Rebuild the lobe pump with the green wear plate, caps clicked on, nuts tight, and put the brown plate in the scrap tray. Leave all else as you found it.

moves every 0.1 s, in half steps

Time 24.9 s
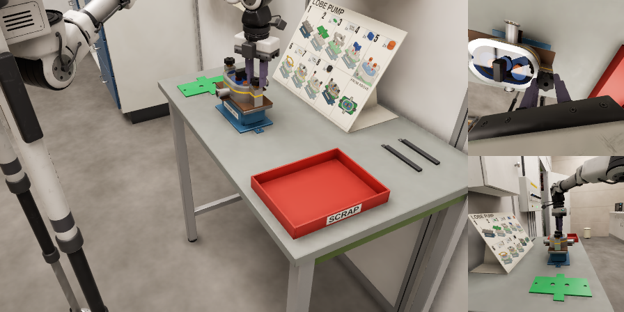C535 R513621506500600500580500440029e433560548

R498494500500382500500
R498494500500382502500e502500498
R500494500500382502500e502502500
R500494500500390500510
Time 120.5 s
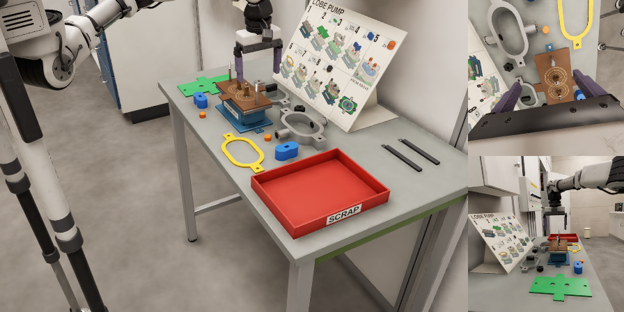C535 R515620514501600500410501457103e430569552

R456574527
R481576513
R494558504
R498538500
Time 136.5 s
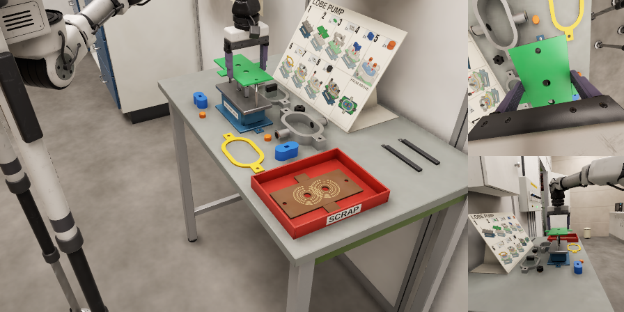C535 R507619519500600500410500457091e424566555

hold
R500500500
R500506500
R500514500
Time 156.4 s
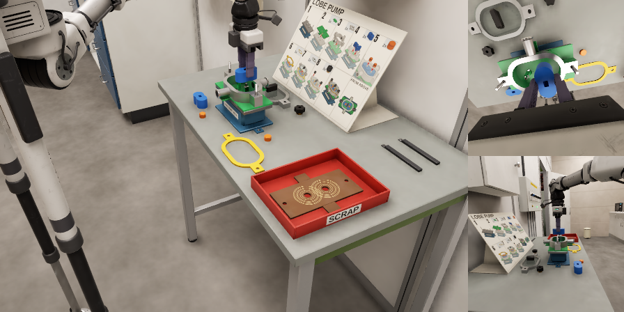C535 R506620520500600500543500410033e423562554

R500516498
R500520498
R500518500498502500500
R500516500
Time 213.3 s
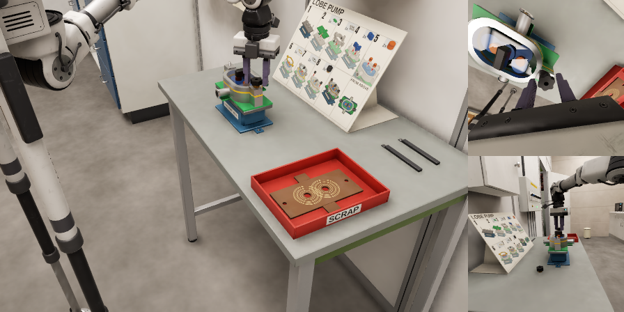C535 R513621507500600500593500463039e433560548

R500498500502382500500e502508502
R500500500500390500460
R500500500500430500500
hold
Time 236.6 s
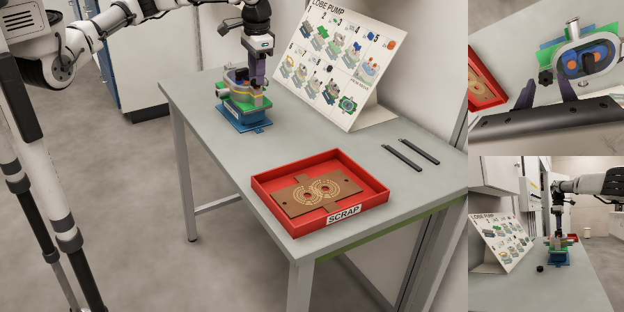C535 R513618507500600500467500594044e436575551

R497432510500472500500e493438490
R497452522500444500500e484458497
R496482534500416500500
R493502544498396500500
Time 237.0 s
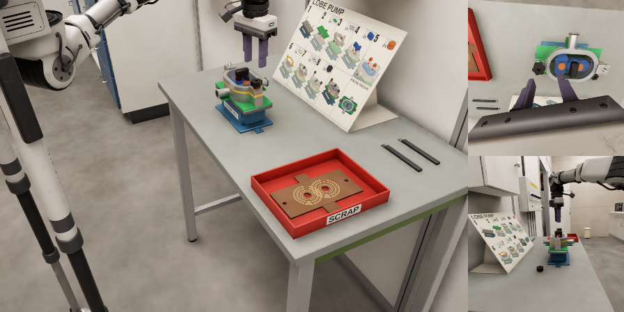C535 R512609512500600500426500568044e433565550

R493510546500388500500
R493514546500386500500
R493514544500386500500e477498511
R493514546500386500500e479502511
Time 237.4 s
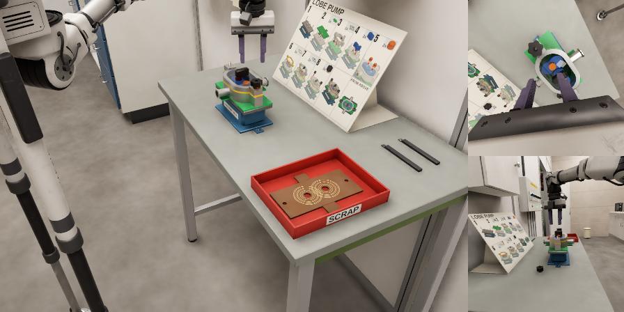C535 R511611521500600500400500500044e427563552

R493514546500386500500
R493514546500386500500
R493512546500386500500
R493514546500384500500
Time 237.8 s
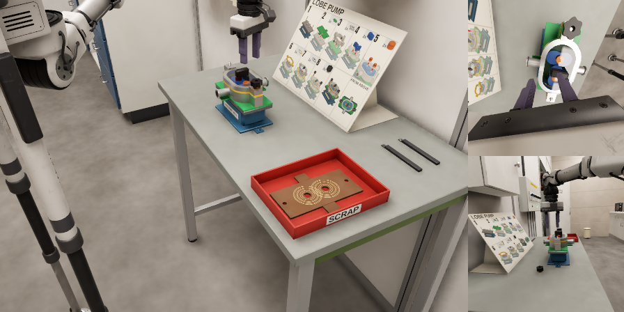C535 R509614532500600500442500418044e422561553

R495514546500384500500
R493514546500386500500
R493514546502386500500e486498505
R493514546502386500500e488502505
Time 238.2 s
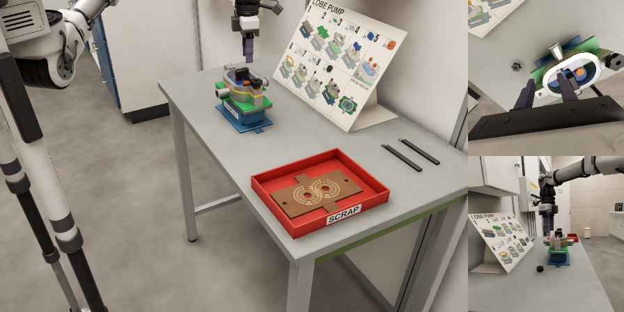C535 R508618542500600500524500403044e419558554

R493514546500386500500e487512509
R493512546500386500500e487518511
R493514546500386500500e490510507
R493514546500386500500
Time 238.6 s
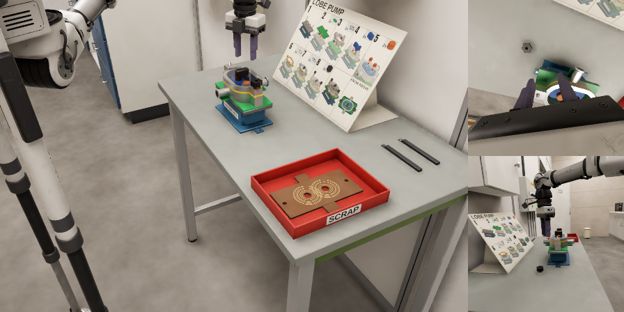C535 R506621551500600499589500454044e416561556

R493514546502384500500
R493512546502384500500
R495514544500386500500
R495520544500388500500
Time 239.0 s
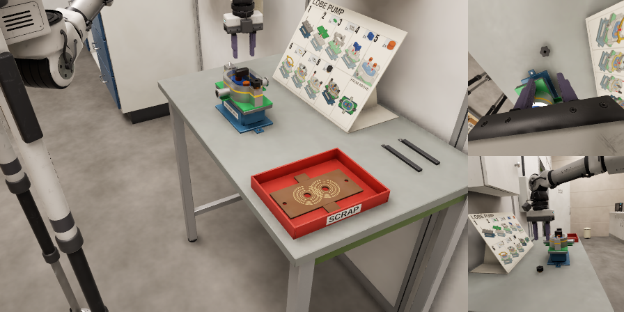C535 R505624561500600500593500536044e415558555

R493530544500392500500
R494552536500410500500
R496572526500436500500
R499568514500466500500
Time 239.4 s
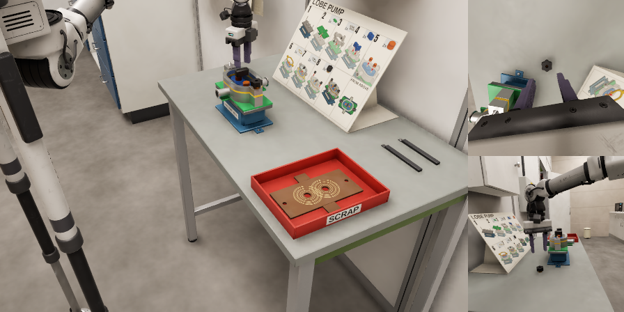C535 R504634568500600500560500580044e415561556

R500550506500486500500
R500526500
hold
hold
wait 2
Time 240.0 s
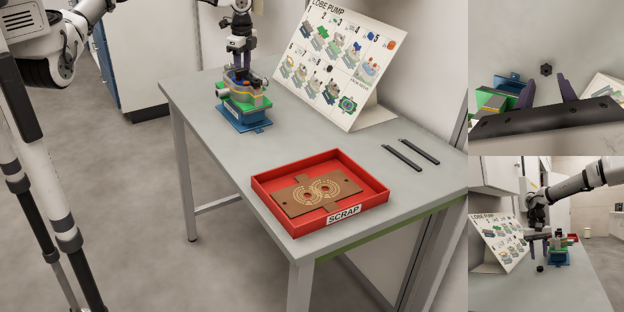C535 R504641568500600500555500584044e416564557

hold
hold
R500516502
R500536502
R500554502
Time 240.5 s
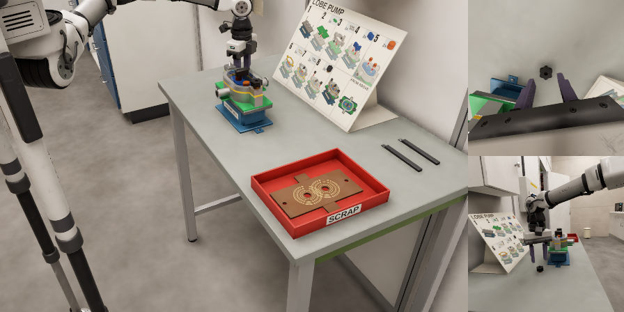C535 R504646568500600500555500583044e416565557

R500560500
R498550500
R500532500
R500514500
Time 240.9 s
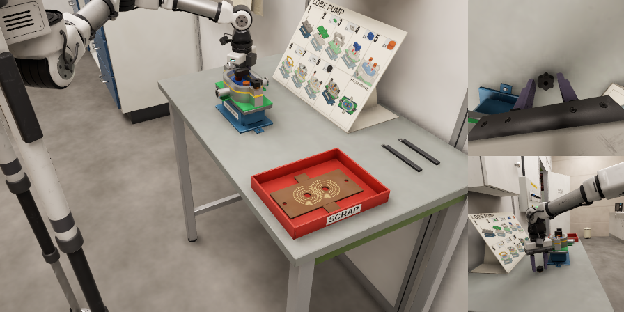C535 R504655568500600499555501583044e417570558

hold
R500500500
R500500500502500500460
R500500500502500500460
R500500500500500500460
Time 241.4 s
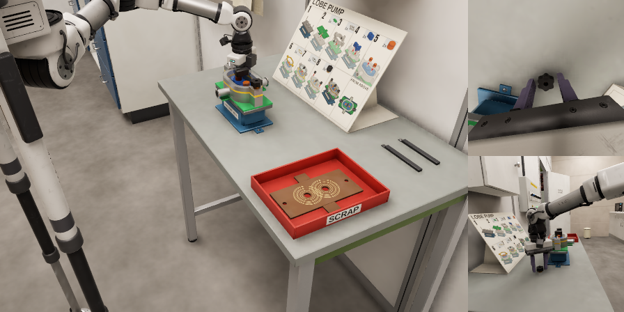C535 R504655568500600500555500583044e418570558

hold
hold
R500500500500500500469
hold
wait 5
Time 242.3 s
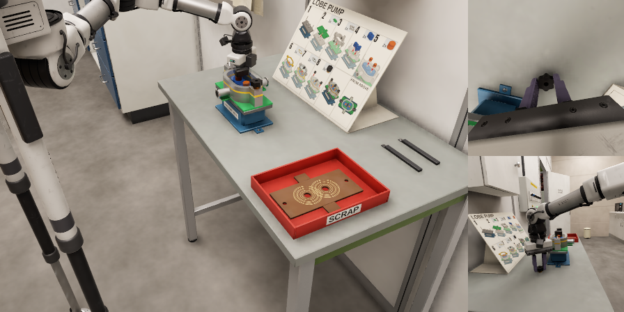C535 R504655568500600500555500583029e418571558

R500484500
R500464500
R500438496
R496418492
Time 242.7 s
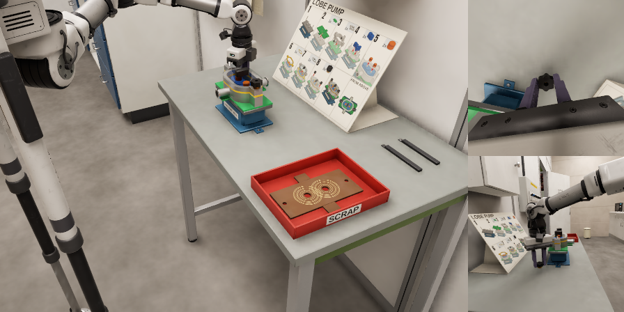C535 R504650568500600500555500583029e417567558

R491404481500504500500
R486404469500506500500e476456493
R483410455500508500500e470478500
R477418445498510502500e470492504
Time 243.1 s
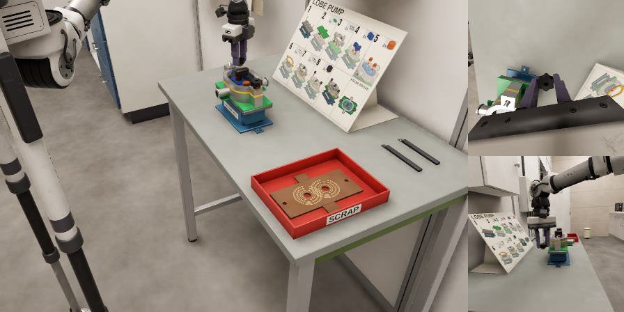C535 R502630563500600501557499582029e411558556

R474426438498512502500e472494504
R472436434500514502500e476492503
R475454442500512502500e482504505
R483476457498508500500e488508505
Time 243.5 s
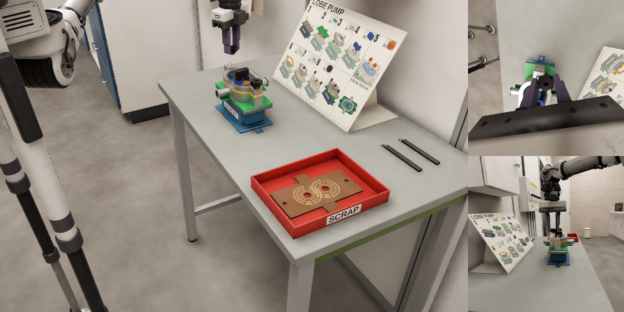C535 R496614549500600501565499576029e406557557

R489504475498504500500e494510506
R495520488
R498518494
hold
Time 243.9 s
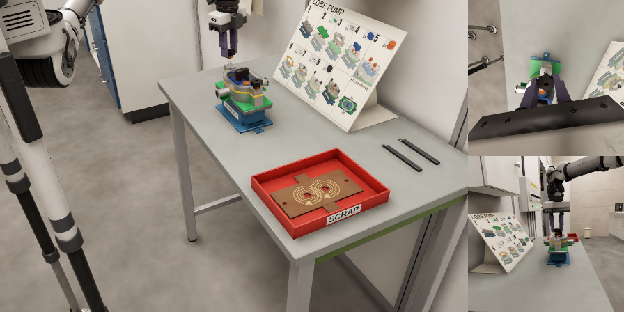C535 R494616545500600500567500575029e405559558

hold
hold
R500510500500502500500
R500518500
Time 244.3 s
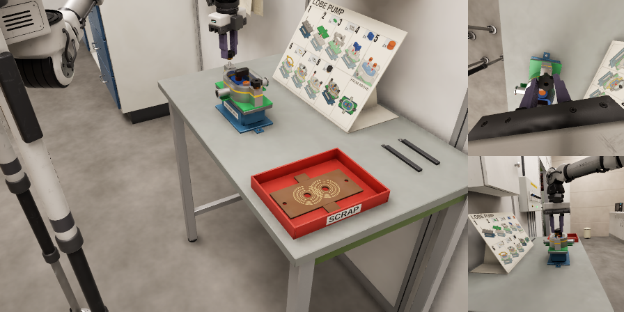C535 R494617545500600500567500574029e405559558

R500520500
R500516500
R500516500
R500514500
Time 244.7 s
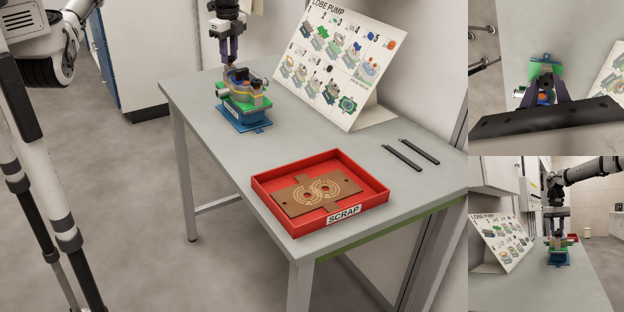C535 R494621545500600500567500574029e405561559

R500508500
hold
hold
R500506500500548500500
R500506500500596500500
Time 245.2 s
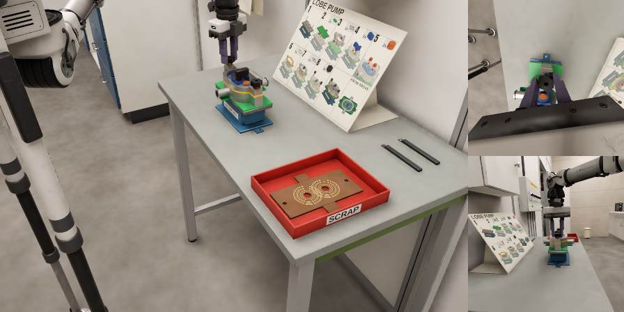C535 R494621545500600500576500565029e405562559

R500506500500616500500
R500506500500618500500
R500506500500620500500
R498506500500620500500
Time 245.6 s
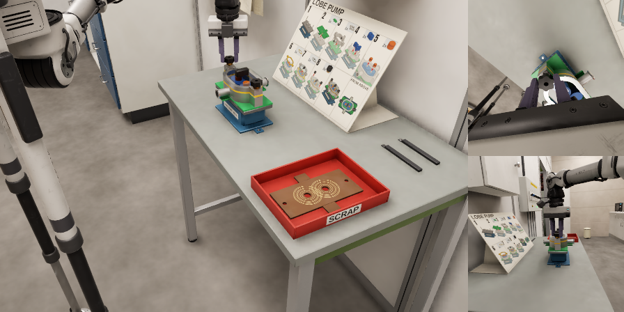C535 R494621545500600500599500484029e405567560

R498506500500620500500
R498506500500620500500
R498506500500618500500
R498506500500618500500
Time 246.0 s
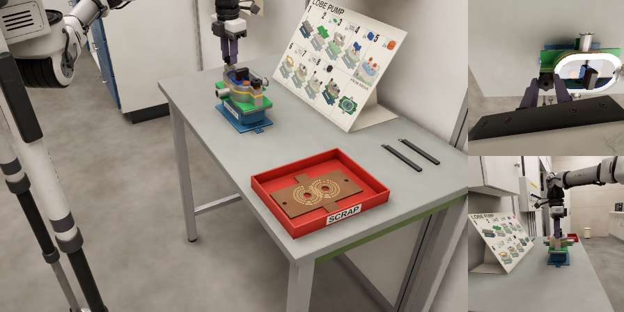C535 R494621545500600500551500414029e406571561

R498506500500620500500e504526504
R496504502500620500500
R496504502500618500500
R496504502500618500500
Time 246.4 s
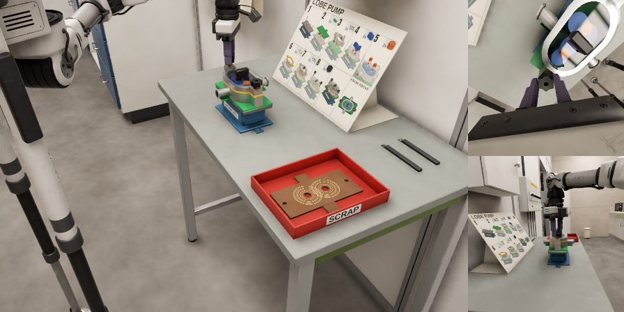C535 R494621545500600500467500406029e407575562

R498504502500620500500
R498504502500620500500
R498504504500618500500e494490500
R498504504500618500500
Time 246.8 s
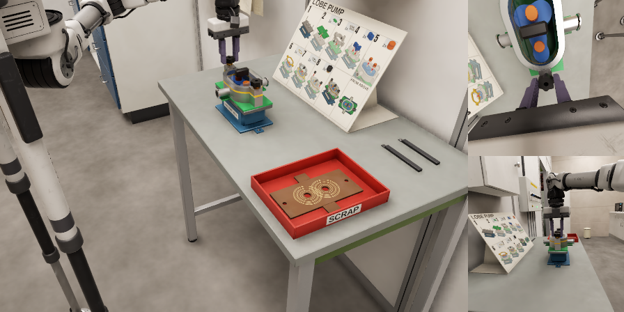C535 R494621545500600500411500455029e407576562

R498504504500618500500
R498504504500618500500
R498504504500618500500
R500504504500618500500e496494500
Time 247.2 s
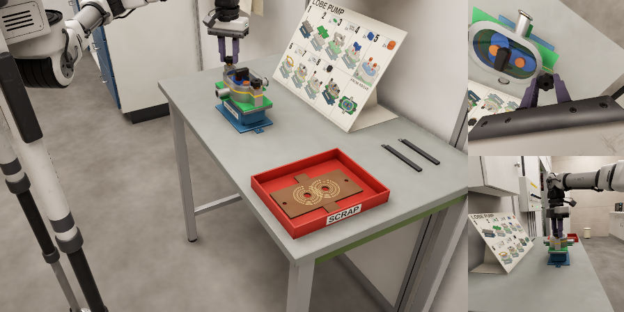C535 R494621545500600500408500539029e407578562

R500504504500620500500e496482498
R500504504500612500510
R500504504500570500500
R500504502500526500500
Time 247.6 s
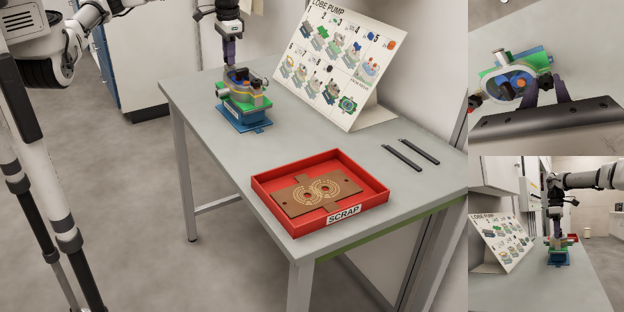C535 R494621545500600500467500595029e407576562

hold
hold
hold
R500500502500452500500
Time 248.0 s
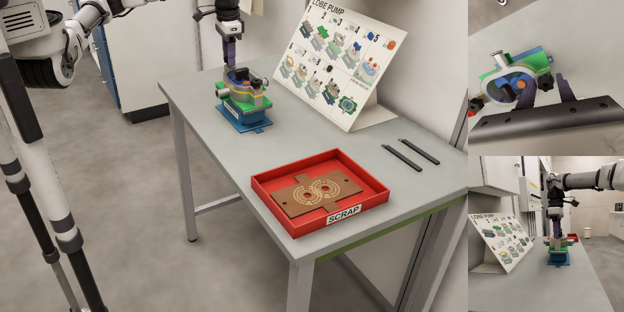C535 R494621545500600500469500595039e407576562

R500500502500404500500
R500498500500384500500
R500498498500382500500
R500500500500382500500
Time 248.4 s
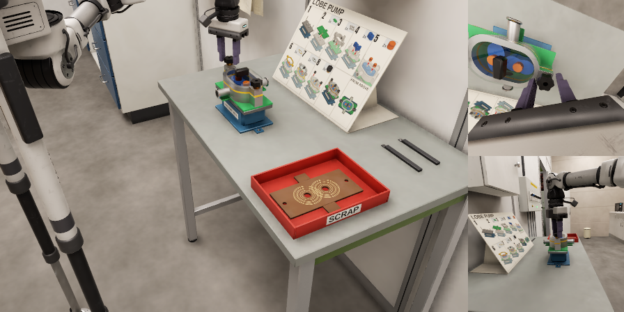C535 R494621545500600500411500546039e406573562

R500500500500382500500
R500500500500382500500
R500500500500382500500
R500498500500382500500
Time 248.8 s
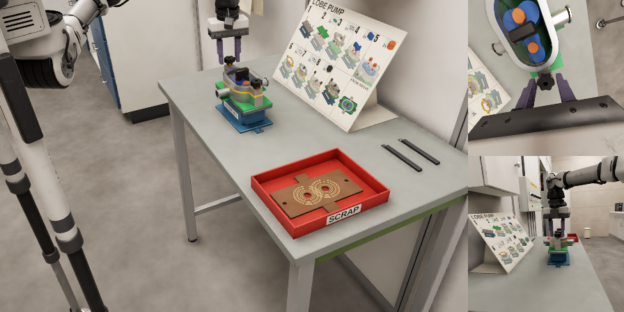C535 R494621545500600500408500462039e405568561

R500498500500382500500
R500500500500382500500
R500500500500382500500
R500500500500384500500
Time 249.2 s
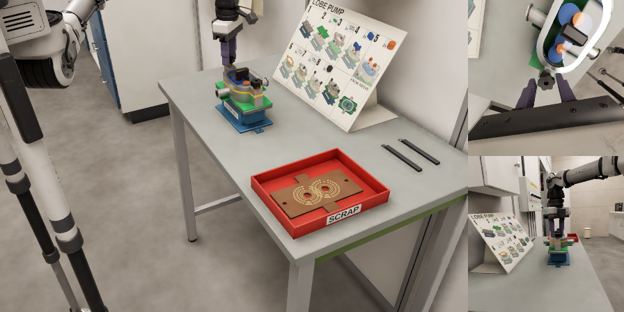C535 R494621545500600500460500408039e405563559

R502498500500384500500
R500500500500382500500e500492498
R500500498502382500500e500508504
R500502500500382500500
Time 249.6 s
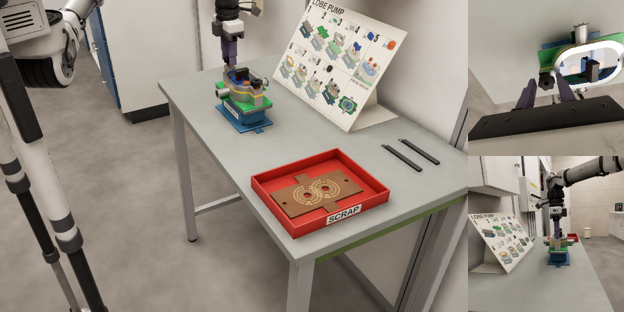C535 R494621545500600500554500416039e405560559

R502500500500382500500e500502500
R500498500500382500500e500502500
R500500498500384500500e500494498
R500498500502384500500e502506502
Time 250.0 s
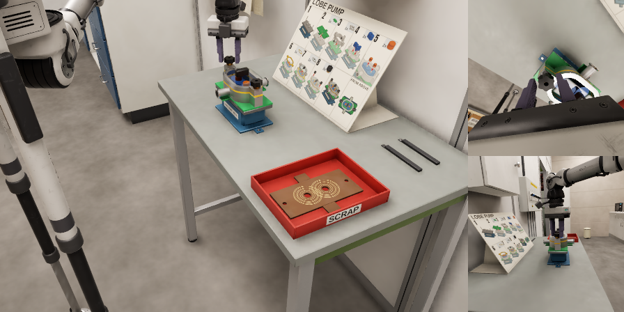C535 R494621545500600500599500487039e405559558

R500498500500382500500
R500500500500382500500
R500500500500390502460
R500500498500430500500e502488494
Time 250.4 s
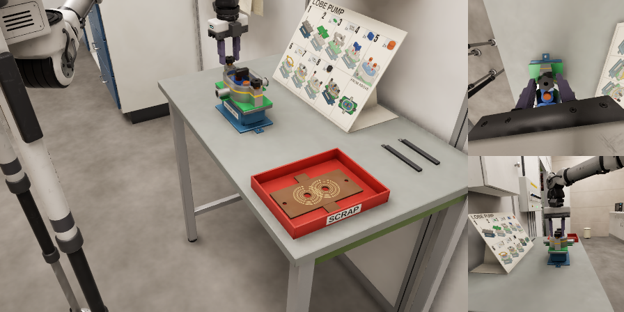C535 R494621545500600500575500566039e405557557

hold
hold
hold
R500500500500500500500
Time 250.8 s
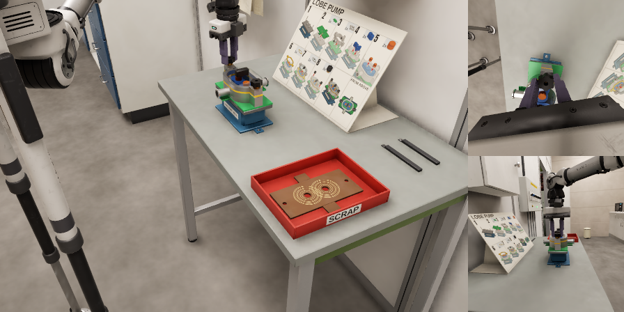C535 R494621545500600500567500574030e405557557

R500500500500508500500
R500500500500548500500
R500500500500592500500
R500500500500614500500
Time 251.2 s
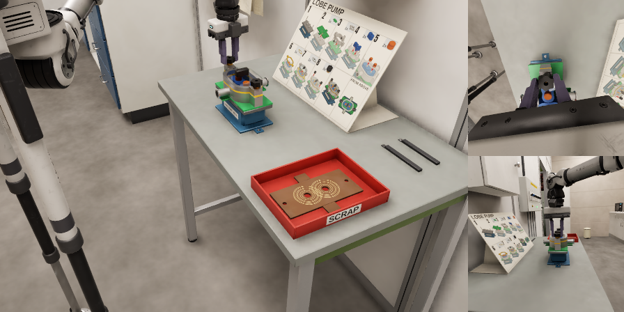C535 R494621545500600500588500547029e405559558

R500500500500618500500
R500500500500618500500
R500500500500618500500
R500500500500618500500
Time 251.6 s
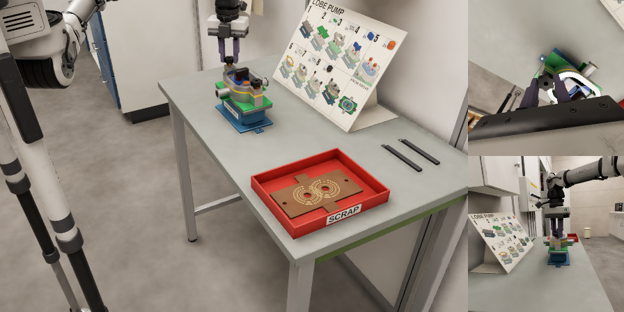C535 R494621545500600500593500462029e405565560

R500502500500616500500
R500502500500616500500
R500502500500618500500
R500502500500618500500
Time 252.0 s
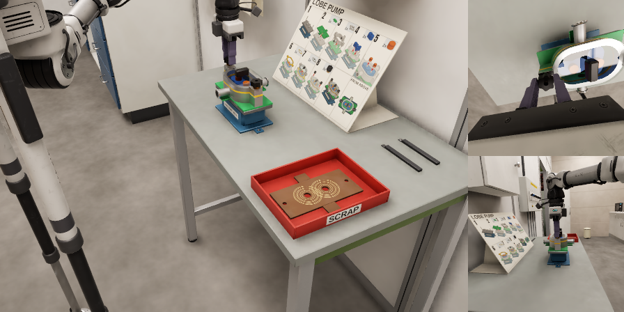C535 R494621545500600500531500405029e406570561

R500502500500618500500
R500502500500618500500
R500502500500618500500
R500502500500618500500
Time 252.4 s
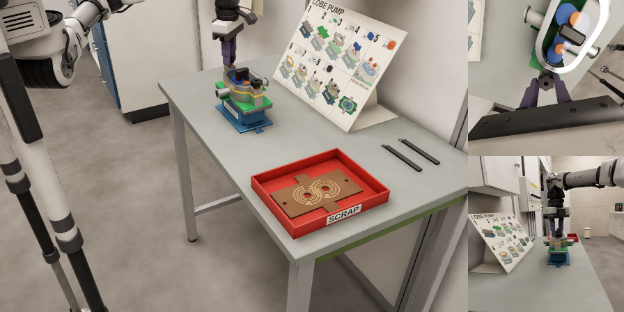C535 R494621545500600500447500415029e406574562

R500502500500618500500
R500502500500618500500
R500502500500618500500
R500502500500618500500e504504500
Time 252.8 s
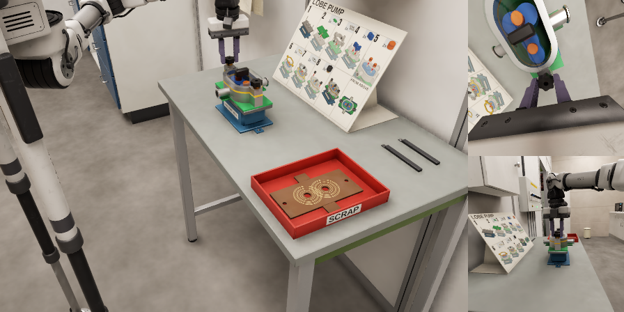C535 R494621545500600500401500486029e407577562

R500504500500618500500e496490500
R500504500500618500500
R500504502500618500500
R500504500500618500500
